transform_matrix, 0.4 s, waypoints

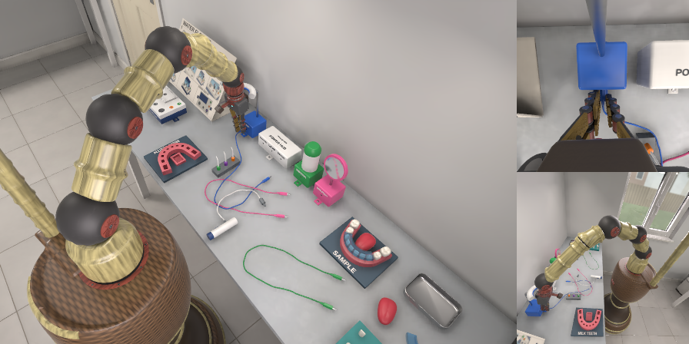R 752 174 50, 13 -2 -99, -19 -98 -1, 10. Base. Camera -62 -552 1066, 51 39 -77, 63 -78 2
matrix: 0.973 -0.189 0.133 0.752 -0.188 -0.982 -0.020 0.174 0.134 -0.005 -0.991 0.050; gripper: 0.010
base: 0.000 0.000 0.000

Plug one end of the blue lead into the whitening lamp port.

matrix: 0.974 -0.189 0.123 0.748 -0.188 -0.982 -0.020 0.175 0.124 -0.004 -0.992 0.050; gripper: 0.029
